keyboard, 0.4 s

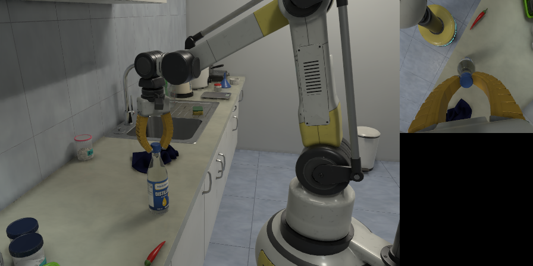R -137 399 914, 0 100 0, -86 0 -50, 29. Camera 618, 0 35 94, 100 0 0

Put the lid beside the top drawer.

> a1 r8 q46 x11
